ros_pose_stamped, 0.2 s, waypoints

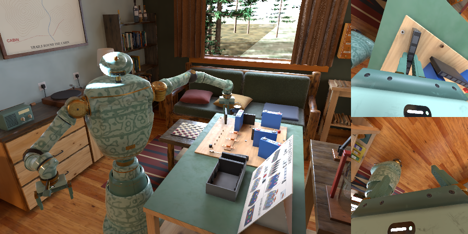R 374 -430 50, -9 0 -100, 0 -100 0, 110. L 97 796 87, 0 -1 -100, 62 78 -1, 14. Base. Camera 1326 -372 802, -79 46 -41, 51 86 -2
right_pose: {position: {x: 0.3737, y: -0.4295, z: 0.0500}, orientation: {x: 0.999, y: 0.000, z: -0.046, w: 0.002}}
right_gripper: {position: 0.1100}
left_pose: {position: {x: 0.0973, y: 0.7959, z: 0.0870}, orientation: {x: 0.329, y: 0.944, z: -0.005, w: 0.003}}
left_gripper: {position: 0.0140}
base: {forward: 0.0000, left: 0.0000, turn_left: 0.000}

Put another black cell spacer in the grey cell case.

right_pose: {position: {x: 0.3739, y: -0.4297, z: 0.0499}, orientation: {x: 0.999, y: 0.000, z: -0.046, w: 0.002}}
left_pose: {position: {x: 0.0970, y: 0.7960, z: 0.1233}, orientation: {x: 0.329, y: 0.944, z: -0.004, w: 0.002}}
left_gripper: {position: 0.0000}
base: {forward: 0.0000, left: 0.0001, turn_left: 0.000}
